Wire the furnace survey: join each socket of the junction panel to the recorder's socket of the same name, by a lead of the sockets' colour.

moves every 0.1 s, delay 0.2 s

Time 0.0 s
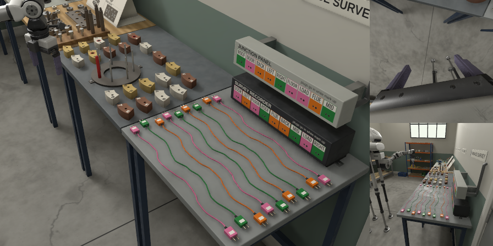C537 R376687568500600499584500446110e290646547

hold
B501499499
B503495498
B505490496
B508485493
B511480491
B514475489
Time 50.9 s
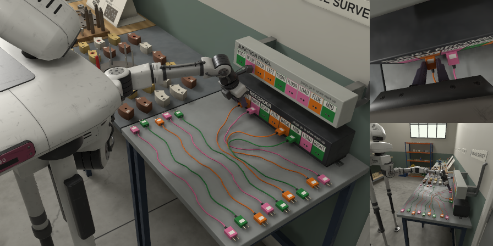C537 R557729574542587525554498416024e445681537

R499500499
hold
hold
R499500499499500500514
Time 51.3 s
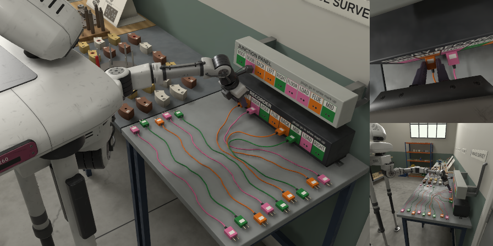C537 R557729574542587526554499416024e444681537

hold
R499500499
hold
hold
hold
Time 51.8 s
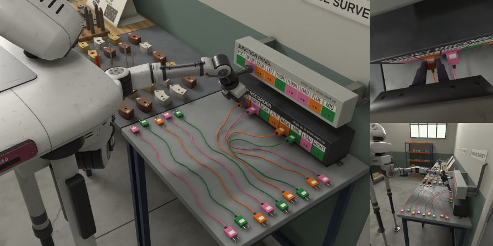C537 R556729574542587526554499416028e444681537

hold
hold
R497494498
R493488496500499500500
R487484495500493500500e488487501
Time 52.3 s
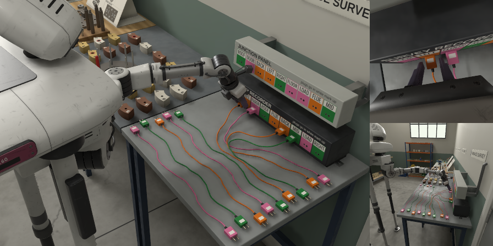C537 R556729574542587526554498416038e444681537

R482483495500487500500
R478486495500483500500
R476490496500482500500
R475493497500481500500
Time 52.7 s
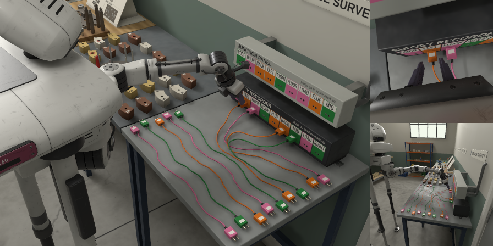C537 R550722572539587531565498424038e438675537

R474493497500481500500e487488499
R473494497500481501500e488489499
R473496497500481501500e490492499
R473497497500481500500e490494499
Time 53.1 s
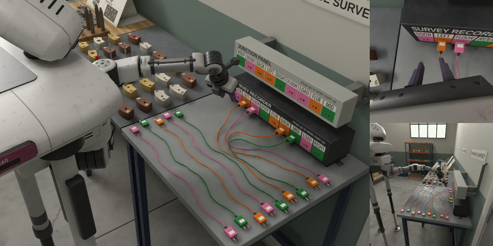C537 R540719571530587540581498442038e433673537

R473498497500481500500e491496499
R473498497500481500500e492496499
R472499497500481500500e493497499
R472500497500481501500e493497499
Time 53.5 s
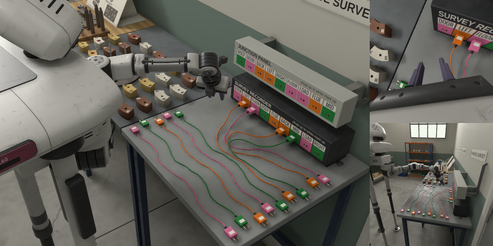C537 R529718570517587547594499467038e428670537

R472501497499481501500e493498499
R472503497499481500500e491498498
R473505497500481500500
R473507498500481500500
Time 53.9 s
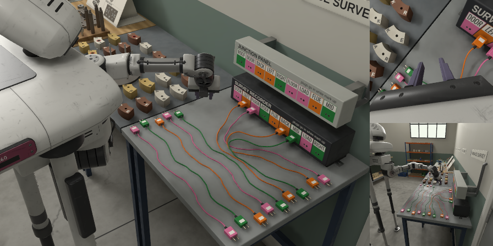C537 R517717569503587550600500494038e425669536

R474508498500481500500
R476512498500481501500
R478515498500481501500e499498500
R481517498500482500500e499490499
